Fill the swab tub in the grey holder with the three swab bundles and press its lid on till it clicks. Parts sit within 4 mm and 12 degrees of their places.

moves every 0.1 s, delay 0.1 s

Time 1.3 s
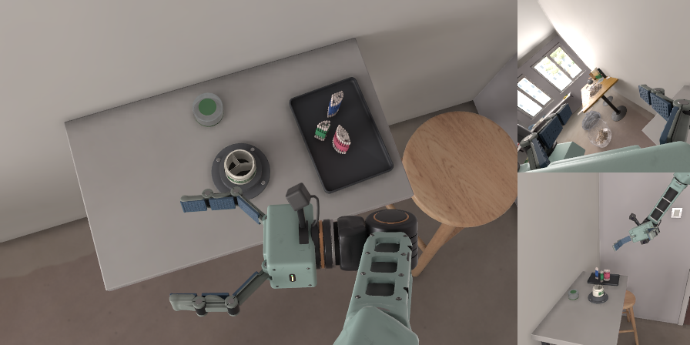C575 R471720282401510498502542591138e516646232

hold
Re506501496
Re517503490
Re523505485
Re525506484
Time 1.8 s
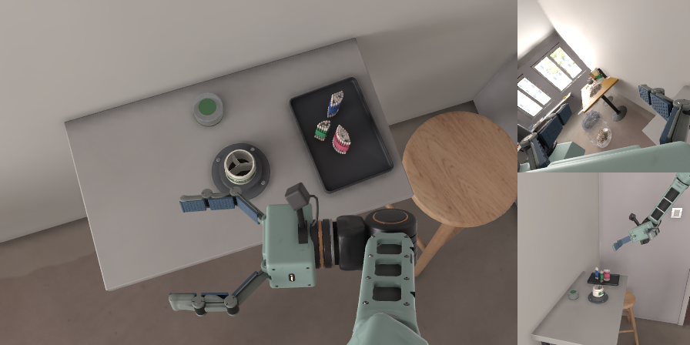C575 R471720282401510498502542591138e522648228

Re525508483
R500501500e525510483
Re526512483
Re526513483
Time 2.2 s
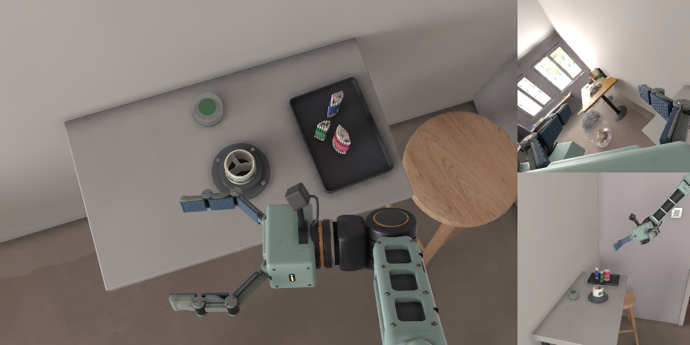C575 R471720281401510497502543590138e534652221

Re526516483
Re527519482
R501500501e526521483
Re525523483
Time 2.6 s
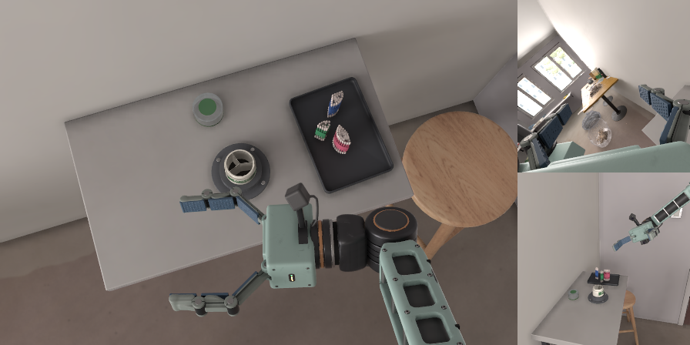C575 R471720282401510497502543590138e545660213

R500501500e525526483
R500501500e524528484
Re522530485
Re521532486
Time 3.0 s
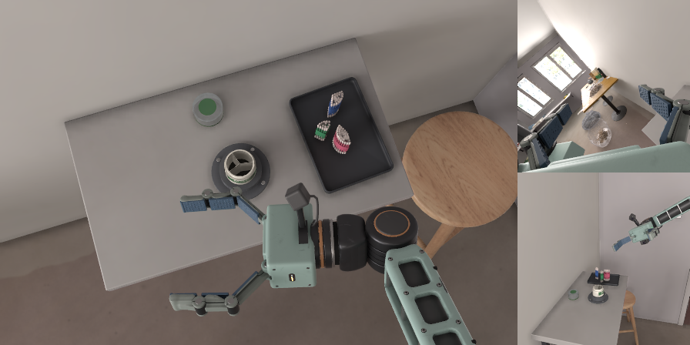C575 R471720282401510497502543590138e553669208

R500500501500501499460e517528486
R501498503500504498460e508511486
R501495505499508496460
R500491507498511494460
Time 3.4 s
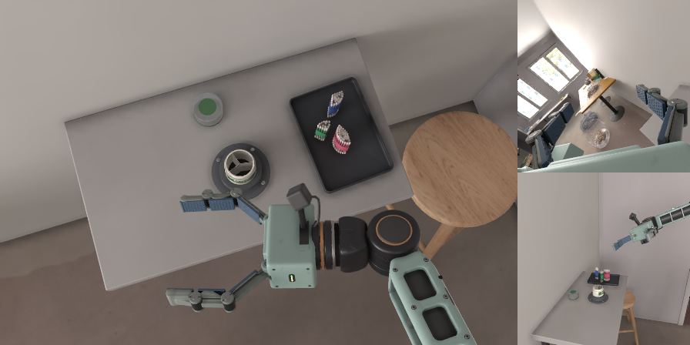C575 R472720282401512502507543590125e560679202

R500489508498514492460
R501490510497516491460e486468473
R502490511497516491460
R503490511497516491460
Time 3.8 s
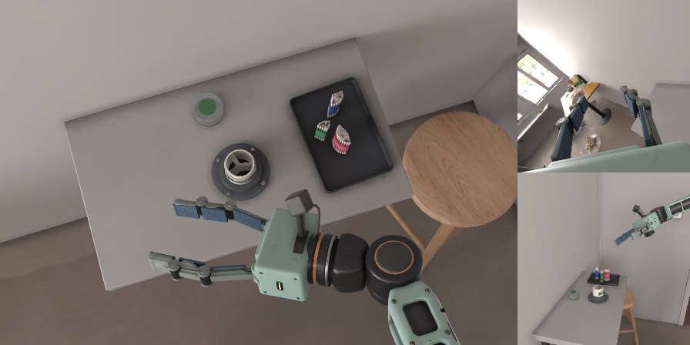C575 R472715286406525522531544584069e555667192

R503491511497516491469
R503493511498516492500
R505494513498516492500
R505494513497517491500
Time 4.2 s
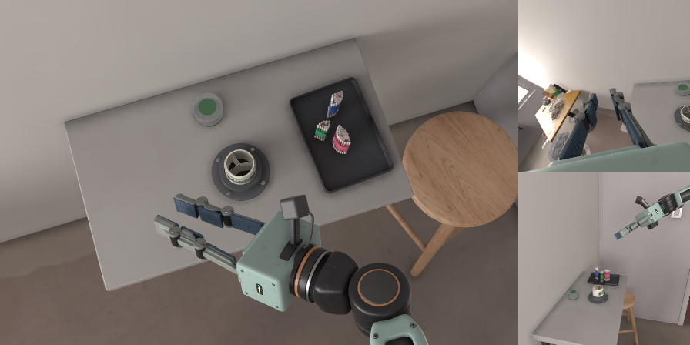C575 R473712291418538542556542571031e544652183

R505495513497517491500
R506497513497516492500
R508499515497516492500e470480493
R508501516497516492500e469481496
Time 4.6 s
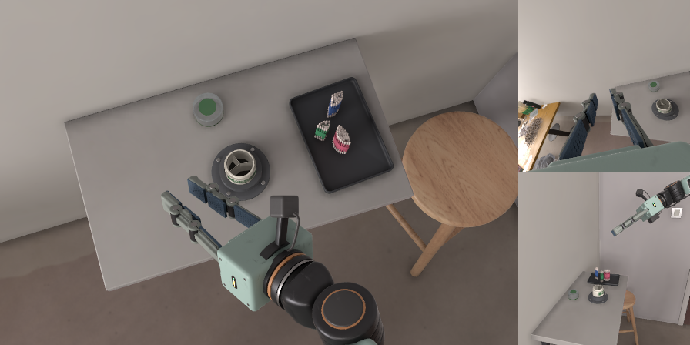C575 R476711297437551558577536552031e529639177

R509502516498517492500
R510504517498517492500
R512506518497517493500
R512508519497517493500
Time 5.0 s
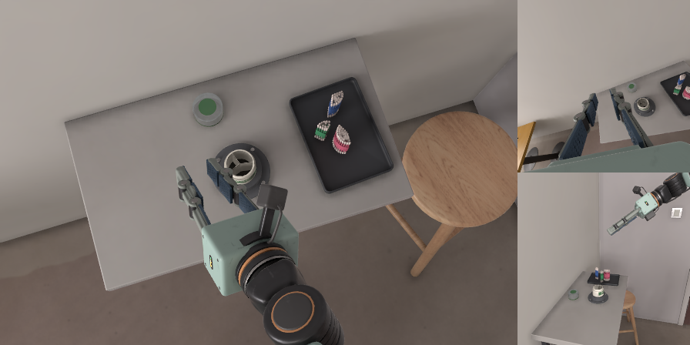C575 R481712304460560569592527529031e514631177

R513510519498517492500
R514513520498517493500
R514514519498516494500
R510511513499511496500
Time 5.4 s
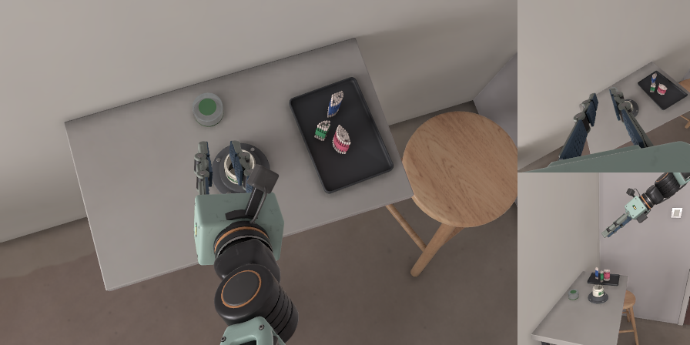C575 R487718313485566574598518503031e497625185

R505506507500506498500
R505504504500504499500
R504504504499503498500
R503505504499503498500
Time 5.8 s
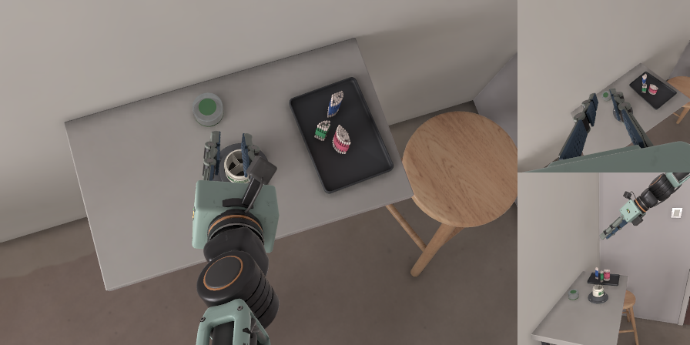C575 R490721316496567574599514493031e488624192

R502505504500503499500
R503504503500503499500
R504504503499504499500
R503504504499504499500
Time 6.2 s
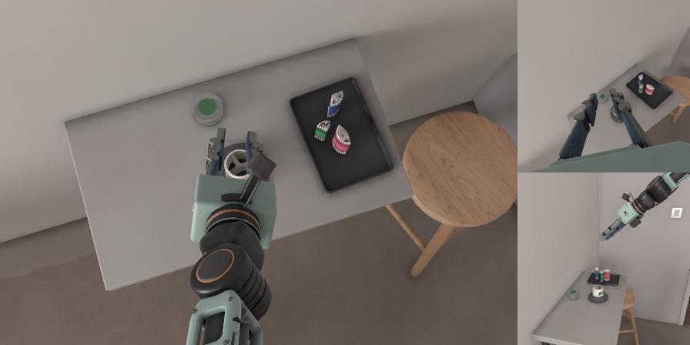C575 R491722318500568574599512489031e487624194

R502504504500503499500
R504503503500503498500e494500506
R504504503500503499500e492500507
R502505504500503499500e492501508
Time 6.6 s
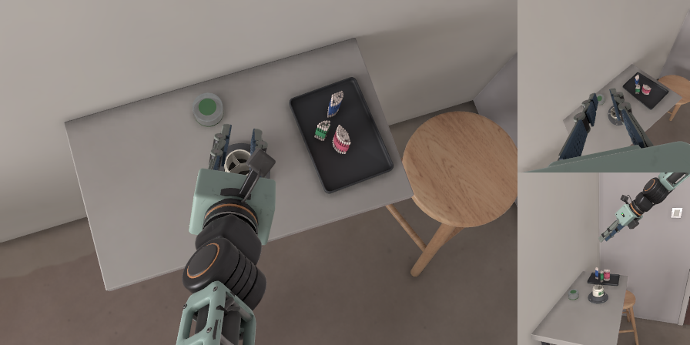C575 R492723319504568574598511485031e484624197

R504505504500504499500e492501508
R504504503500503499500e493500507
R504505503500503499500e494501508
R504506503500503499500e494501508
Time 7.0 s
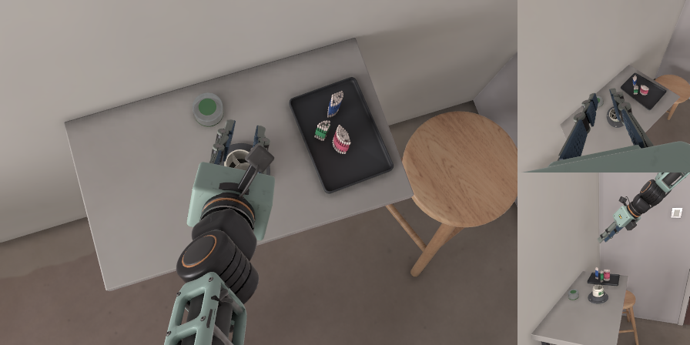C575 R494725321508568573597510480031e481624200

R503505504500503499500
R504504503500504498500
R505505503500504498500
R503505504499503499500
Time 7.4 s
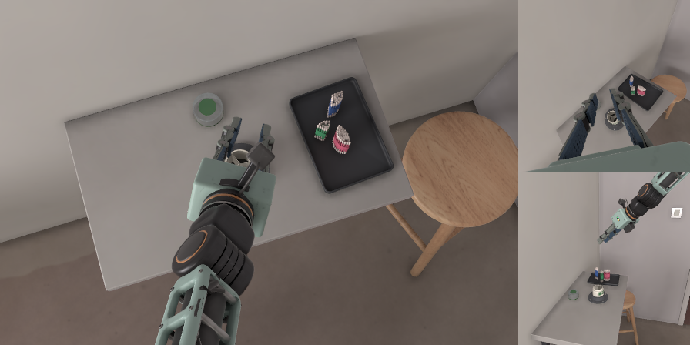C575 R495728323514567573596508474031e478625204

R504504504499503499500
R507509507500506498500e498503514
R515519514501512497500e496508530
R522528519501517497500e490514542
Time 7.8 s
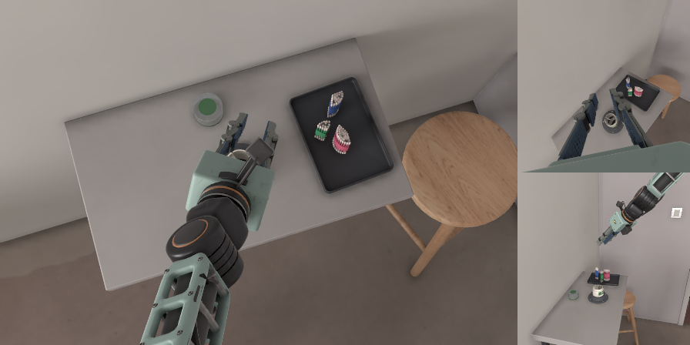C575 R500732326523567570593505464031e476627212

R520531521501518497500e486519546
R521532519501519497500e486523547
R522533519501519497500
R520533519502519497500
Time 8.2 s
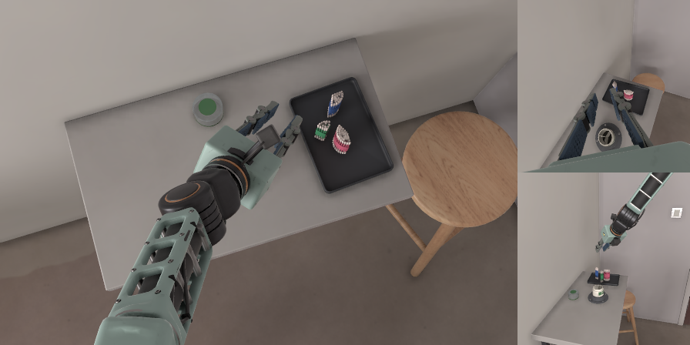C575 R508745334543565563581502442031e471634228

R520533517502519497500
R519534517501518498500
R519534516501518498500
R518534514501518499500
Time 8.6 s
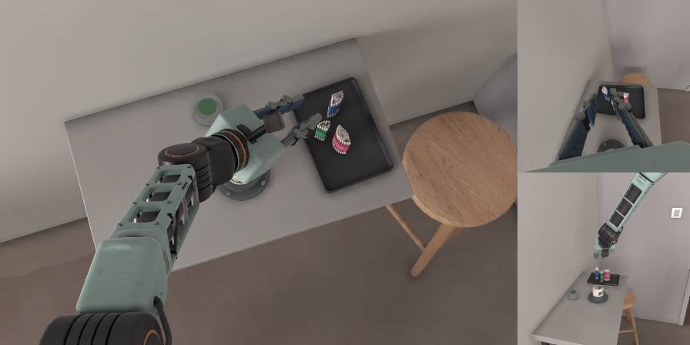C575 R517760341561563548562500421031e466649247

R516533512501517499500
R513528509500515499500
R509521506500511499500
R506512503501506500500
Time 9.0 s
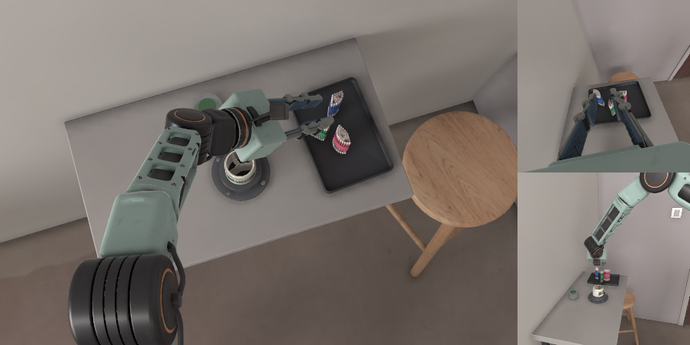C575 R523773346572562531540499408031e467666261

R503505501501502500500
hold
hold
R499505495500500501500
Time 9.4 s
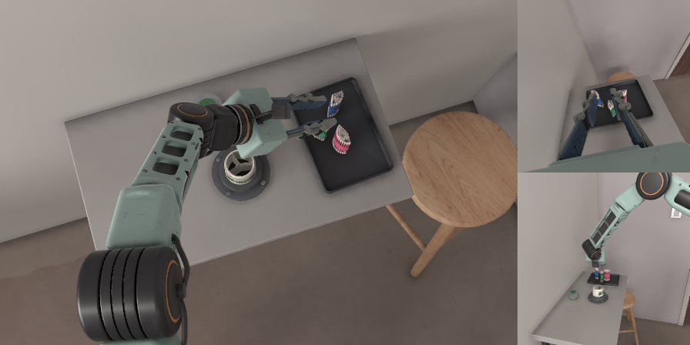C575 R525776346574561529537500407031e468671264

R499511490500501501500
R501516493
R504518499
R506518502
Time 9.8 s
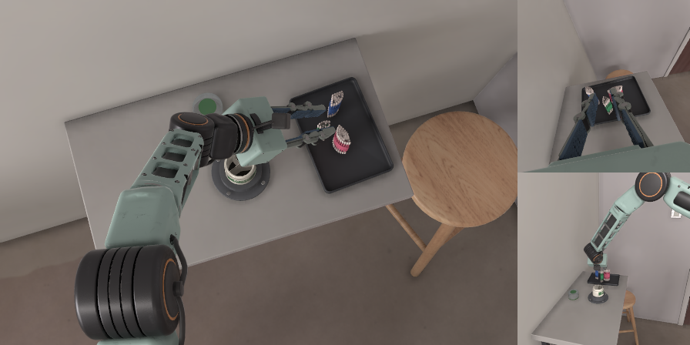C575 R525781343573562529536500407031e467672265

R505515502
R503508501
hold
hold
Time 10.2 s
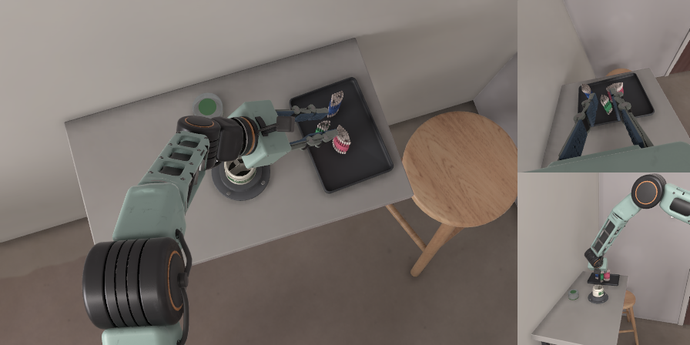C575 R527786344573562528536500407031e468677267

hold
R500500500500500500485
hold
hold
hold
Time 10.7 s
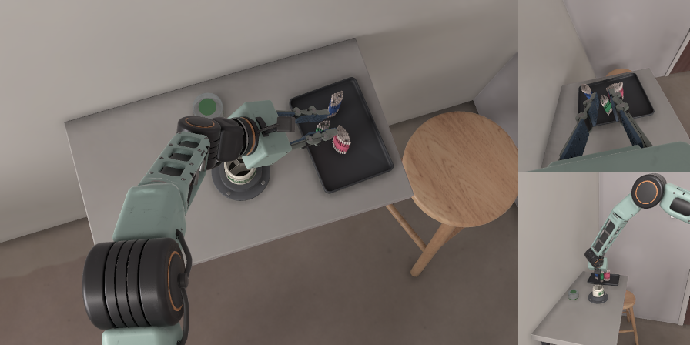C575 R527786344573562529536500407020e468677267

hold
R500500500500500500495
hold
hold
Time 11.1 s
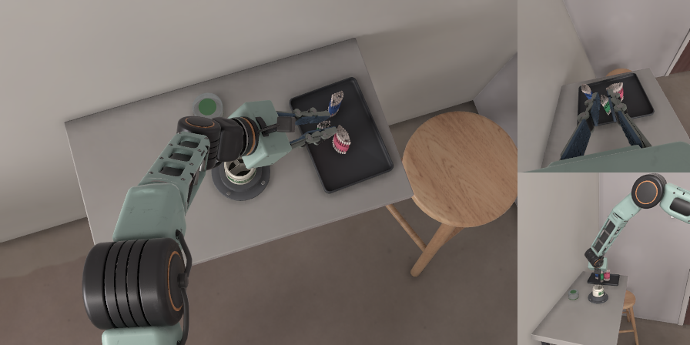C575 R527786344573562529536500407019e468677267

R498491499500498500500
R496482498500496500500
R491479496500491500500
R486483493500486500500
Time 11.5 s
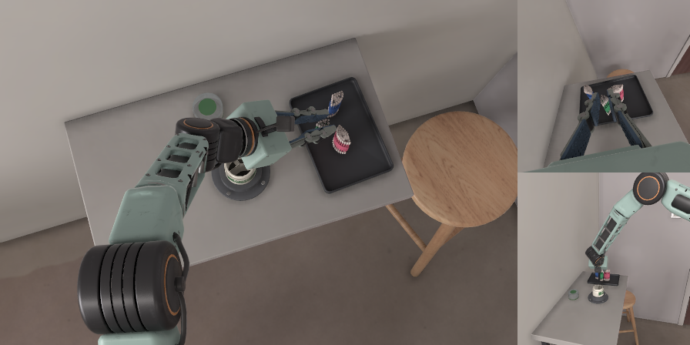C575 R526782344572562531539501408019e467673265

R481486491500483500500
R479488490499483500500
R478489489499483500500e487479481
R479490489499483500500
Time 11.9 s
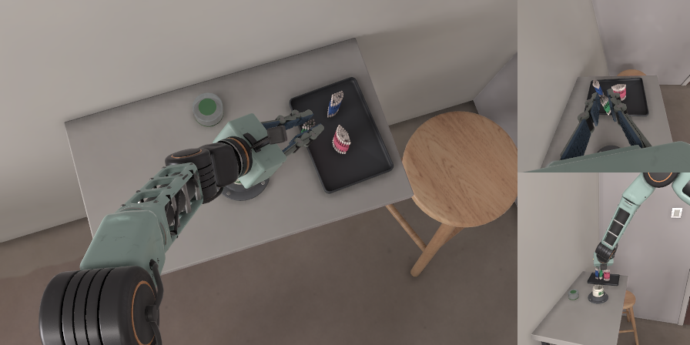C575 R517774340561562549562501422019e460659255

R479491489499482500500e511478484
R479491490500482500500e525477485
R478491490500482500500e531479486
R477492490500482500500e532482486
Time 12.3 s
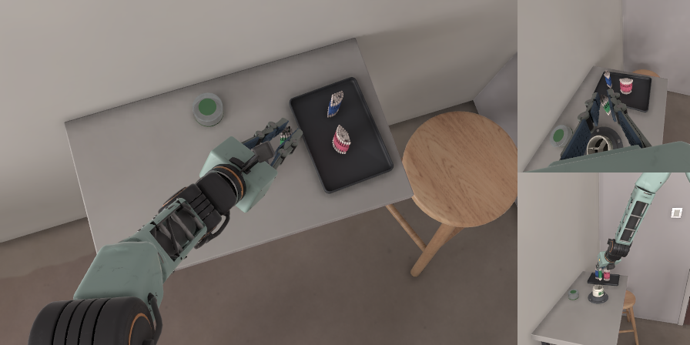C575 R509771336548562562579500439019e465652250

R477493491500481500500e532485486
R478493491500481500500e531487487
R478494491500481500500e531489487
R477496491500482500500e530492488
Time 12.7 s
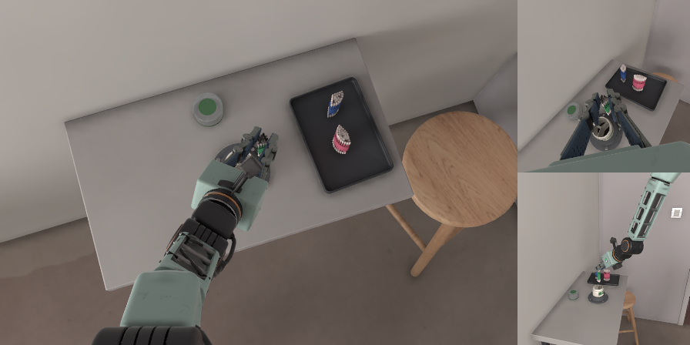C575 R499767331530561573593500463019e478645244

R479498491500483500500e529496491
R481501492500484500500e528499494
R485506494500488500500e525504500
R490509496500492500500e521507504
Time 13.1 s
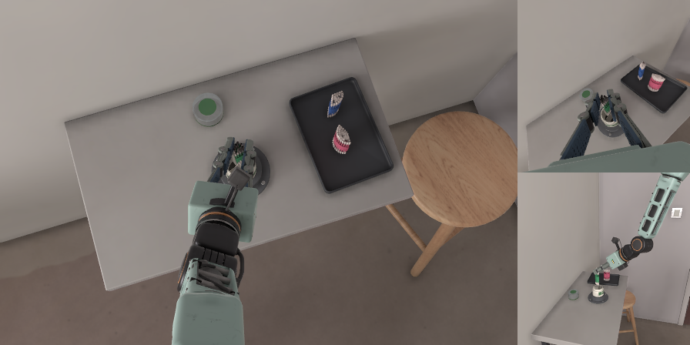C575 R489766327510561578599499487019e490642239

R495507498
hold
hold
hold
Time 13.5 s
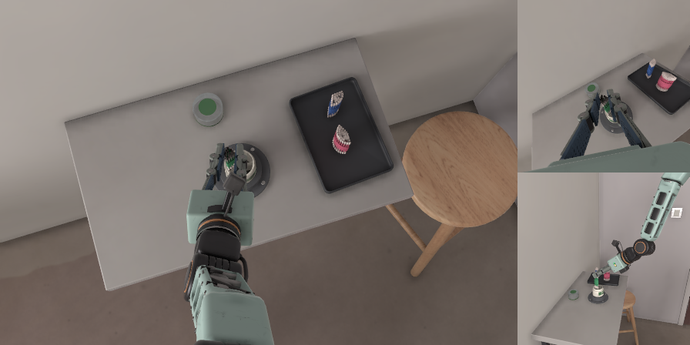C575 R487769326505561579600499495019e495644241

hold
hold
R501507502e510507505
R501514503500500501500e518514510
R501518503e520518513
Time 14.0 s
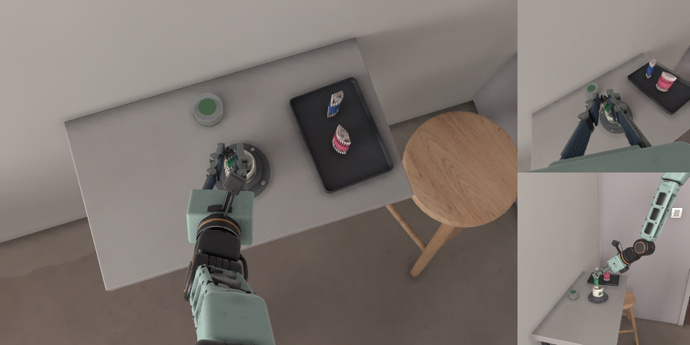C575 R487770326505561579600499494019e497645242

R499518501e519519512
R500518500501500500500e519520512
R500518500e520521511
R499517500e521521509
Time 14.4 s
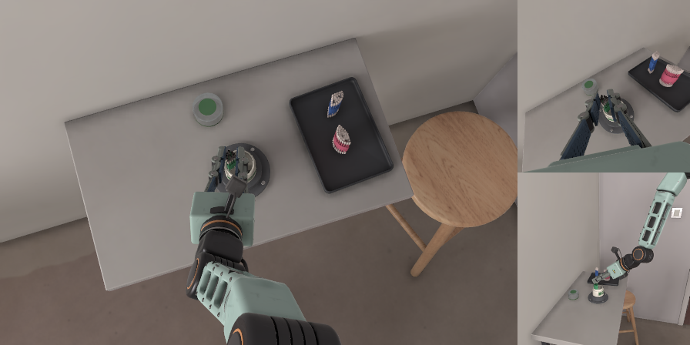C575 R487778327505561579600500494019e505654247

R500515500e519519507
R501509500e512511504
hold
hold
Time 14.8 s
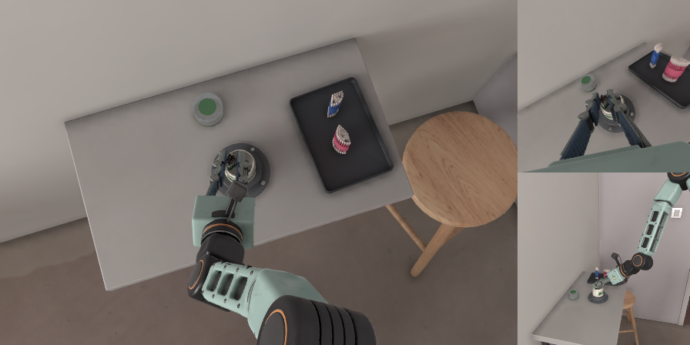C575 R487784327504561579600500494019e513661250

hold
R500500500500500500510
R500500500500500500509
hold
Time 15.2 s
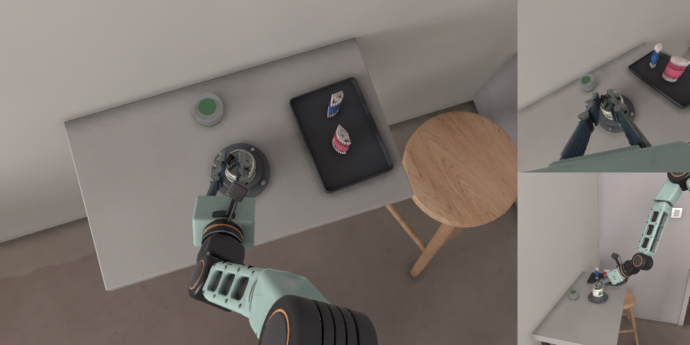C575 R487784327504561579600500494021e513661250

hold
hold
hold
R501490500500501500524
R504482501500504500500
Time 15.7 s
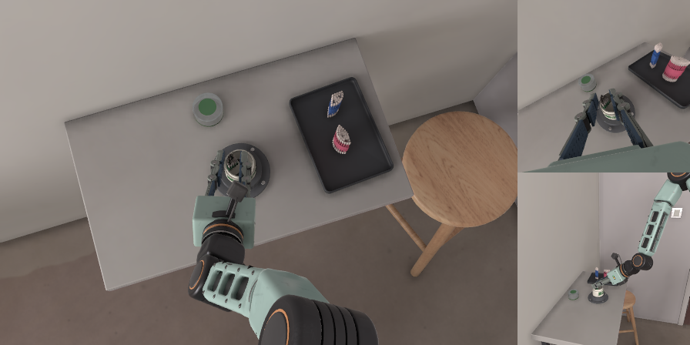C575 R487782327505561579600500494028e512660249

R512483503500510500500
R520489505500515500500
R526492507500517500500
R528494507500518500500
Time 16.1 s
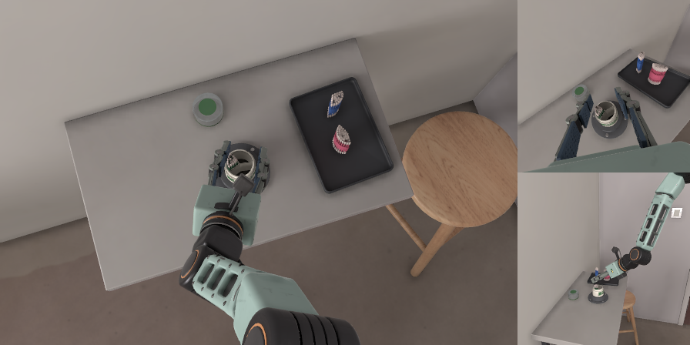C575 R494777329518561577597500478052e508655247

R529496507500519500500
R529497508500519500500
R529498508500518500500
R529498508500518499500
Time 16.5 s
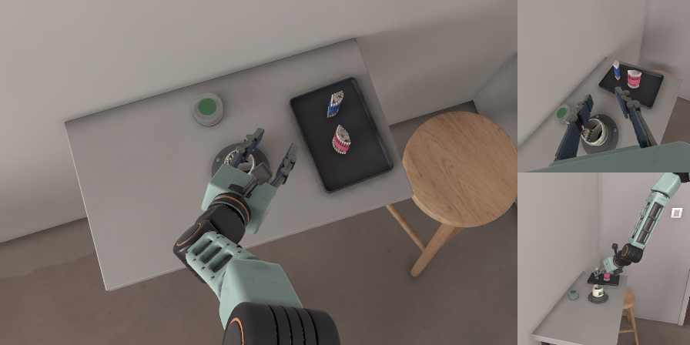C575 R508775332540561568586501449052e503655250

R529499507500519499500
R529500507500519500500
R529501508500518500500
R530502508500518500500
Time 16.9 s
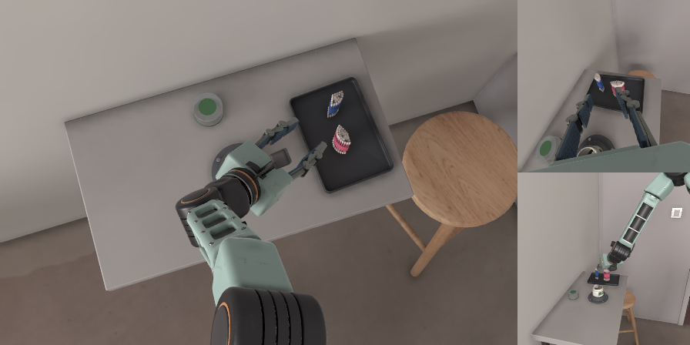C575 R521775335558561554568500427052e501659254

R528503508500517500500
R525504507500516500500
R520506506500512499500
R515508504500507499500
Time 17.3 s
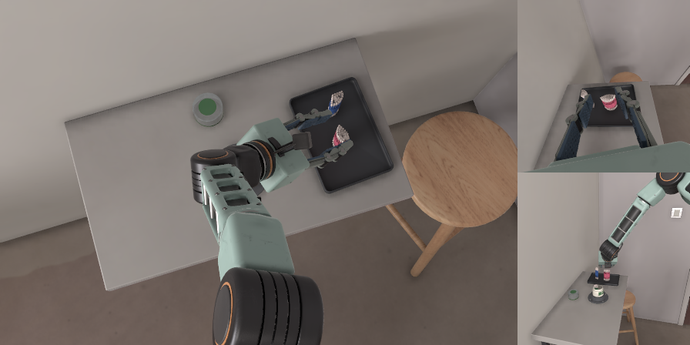C575 R531777338568561540550500414052e501665258

R508505502
R503501501501501500500
hold
hold
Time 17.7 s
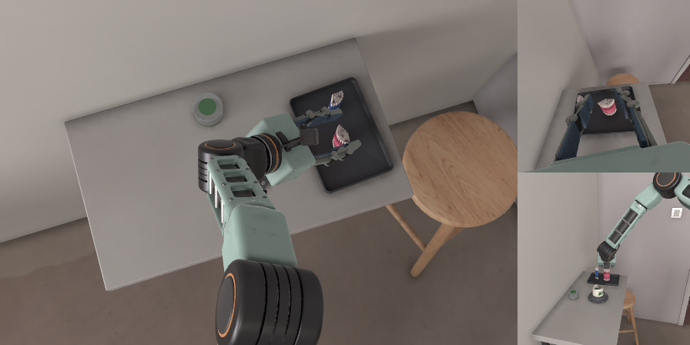C575 R534779339570561537546500411052e502669260

R502506501
R504512502501501501500
R504515502
R503512502
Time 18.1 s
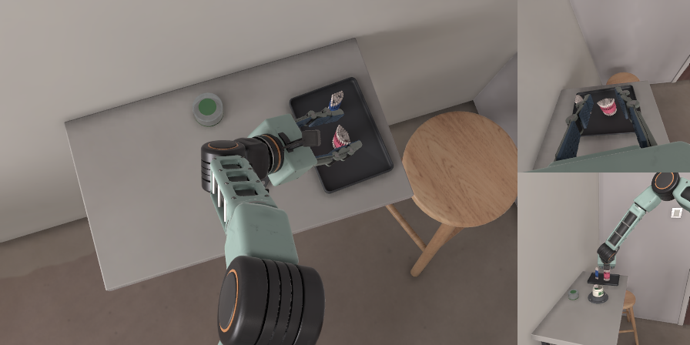C575 R535783340570561537545501411052e502672261

R502507501
hold
hold
hold
R500500500500500500485
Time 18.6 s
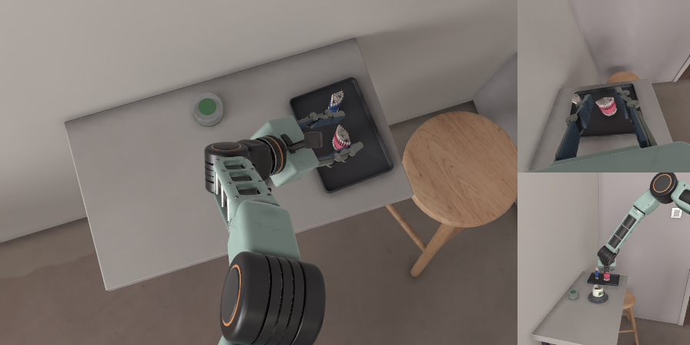C575 R536785340570561537546501411052e503673262

hold
hold
hold
hold
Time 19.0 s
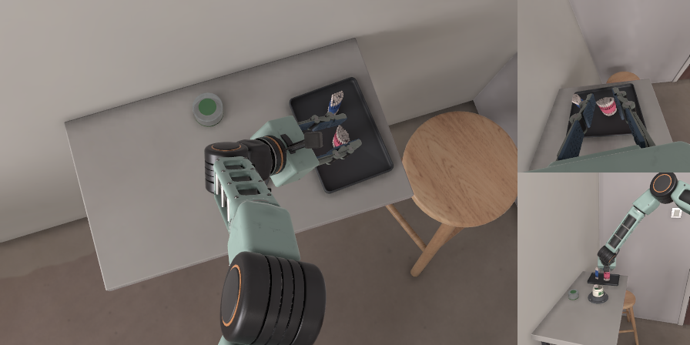C575 R536785340570561537546501411041e503673262

hold
R499491500500498500495
R497482499500495500500
R492480497500490500500
R487484495499485500500
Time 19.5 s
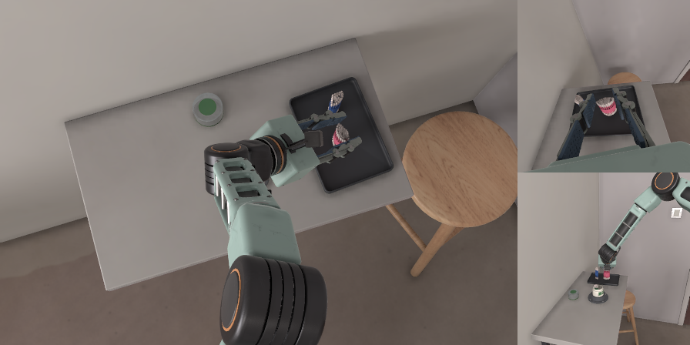C575 R535781340569561539549501413040e503669260

R483487494499482500500
R483488493500482500500
R482489493500482500500
R481490493500482500500
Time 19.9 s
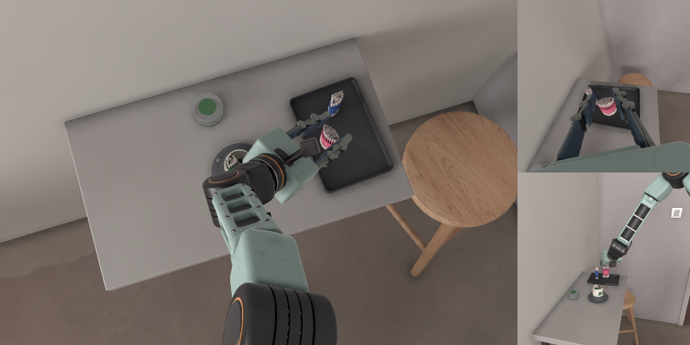C575 R528774337557561555569501428040e504659252

R481490492499482500500
R482491492499481500500
R481491493500481500500
R481492493500482500500
